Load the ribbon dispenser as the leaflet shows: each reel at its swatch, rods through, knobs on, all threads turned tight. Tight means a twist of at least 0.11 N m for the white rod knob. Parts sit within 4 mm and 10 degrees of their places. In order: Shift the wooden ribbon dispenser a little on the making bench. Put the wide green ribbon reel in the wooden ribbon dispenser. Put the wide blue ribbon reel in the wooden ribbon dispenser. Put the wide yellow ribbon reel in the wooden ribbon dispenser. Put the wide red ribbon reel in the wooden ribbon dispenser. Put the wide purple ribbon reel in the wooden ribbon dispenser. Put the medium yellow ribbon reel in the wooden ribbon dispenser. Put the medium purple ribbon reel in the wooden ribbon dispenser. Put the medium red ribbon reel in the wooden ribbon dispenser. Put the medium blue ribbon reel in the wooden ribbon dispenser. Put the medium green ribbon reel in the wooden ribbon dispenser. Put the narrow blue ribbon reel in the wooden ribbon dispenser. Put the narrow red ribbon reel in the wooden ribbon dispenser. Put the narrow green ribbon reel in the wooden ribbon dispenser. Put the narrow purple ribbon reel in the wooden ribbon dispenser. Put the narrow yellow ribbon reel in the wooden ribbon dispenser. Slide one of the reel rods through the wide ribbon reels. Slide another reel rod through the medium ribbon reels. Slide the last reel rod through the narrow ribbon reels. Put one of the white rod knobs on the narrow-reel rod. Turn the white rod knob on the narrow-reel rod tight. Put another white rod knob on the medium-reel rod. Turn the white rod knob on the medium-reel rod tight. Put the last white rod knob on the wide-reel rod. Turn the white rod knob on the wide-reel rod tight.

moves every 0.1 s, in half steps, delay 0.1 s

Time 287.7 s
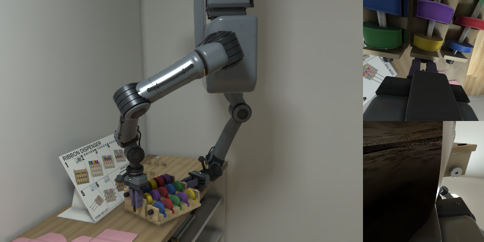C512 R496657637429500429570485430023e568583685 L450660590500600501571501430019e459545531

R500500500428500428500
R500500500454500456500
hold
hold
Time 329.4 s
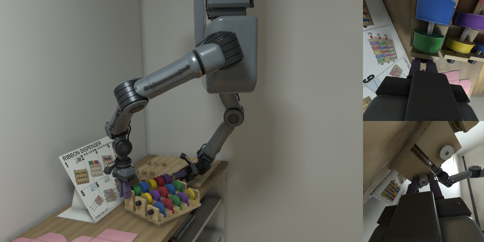C512 R483653650429500429560447440031e562586685 L436656603500600500571500429019e456543547

R500500500578500577500
R500500500578500577500
R500500500578500577500e511488534
R502500499576500577500
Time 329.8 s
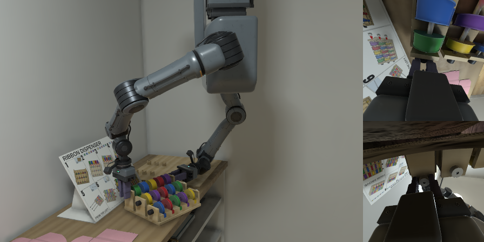C512 R482653650429500429568527432031e564584691 L436656604500600500571500429019e456543547

R503500501579500578500
R500500500578500577500
R500500500578500577500
R500502500578500577469
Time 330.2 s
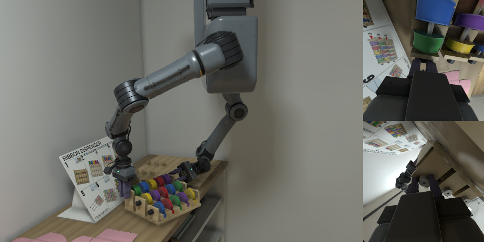C512 R483653650429500429531590468031e566581697 L436656604500600500571500429019e456543547

R500500500578500577500
R500500500572500572484
R500500500544500545500
R500500500515500516500
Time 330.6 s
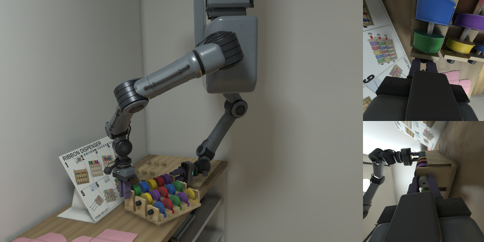C512 R483653650429500429478595521024e565579702 L436656604500600500571500429019e456543547

R500500500503500501500
R500500500495500493500
R500500500467500466500
R500500500438500436500
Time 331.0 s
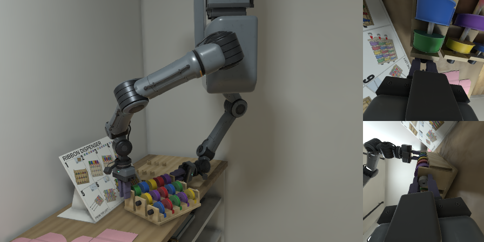C512 R483653650429500429481596519024e566579701 L436656604500600500571500429019e456543547

R500500500425500425500
R500502500422500423500
R500500500422500423500
R500500500421500422500
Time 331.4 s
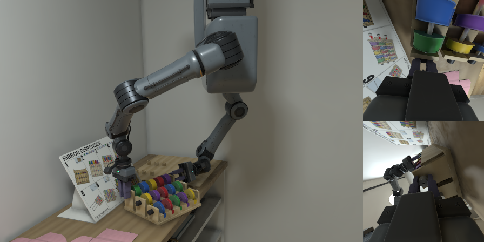C512 R483654650429500429535587465024e565582695 L436656604500600500571500429019e456543547

R500500500424500423500
R500500500424500423500
R500500500422500423500
R500500500422500423510
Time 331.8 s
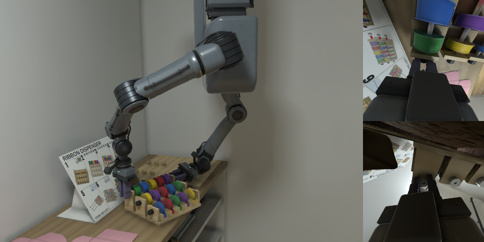C512 R483653650429500429569521431024e563585689 L436656604500600500571500429019e456543547

R500500500422500423507
R500500500428500428500
R500500500454500456500
R500500500483500485500
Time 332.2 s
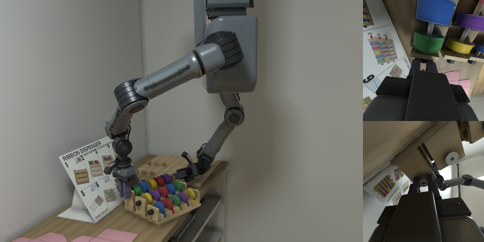C512 R483654650429500429560447440027e561587684 L436656604500600500571500429019e456543547

hold
hold
hold
hold
R501500502534500532500
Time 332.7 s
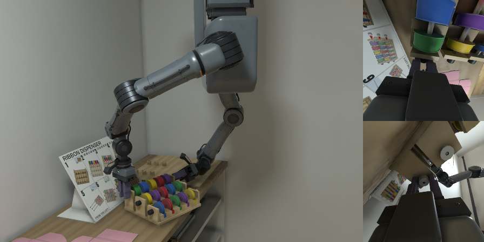C512 R483654650429500429559444442031e561587684 L436656603500600500570500429019e456543547

R501500502567500566500
R502500499576500577500
R500500500576500577500
R500500500578500577500
